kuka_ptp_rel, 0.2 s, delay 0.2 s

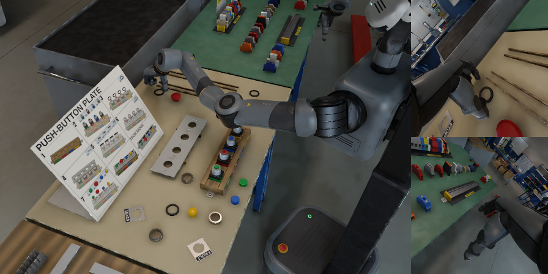R joints 75 120 -72 123 -106 77 -100, 442 -430 152, 0 0 -100, 58 -82 0, 96, tips 17 -13 122, 29 106 123, 6 107 125, -18 107 121. L joints 65 32 -49 49 48 -56 29, 810 221 26, 1 0 -100, -100 1 -1, 30, tips 17 -14 108, 27 -78 109, 6 -44 75, -13 -40 67. Torso joints 619. Base. Camera -190 1018 991, 48 -52 -71, -74 -67 0

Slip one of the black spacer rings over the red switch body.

L: PTP_REL {A1 -0.37, A2 -0.12, A3 -0.04, A4 -0.30, A5 -0.10, A6 0.54, A7 -0.14}
L: GRIP(30.1)
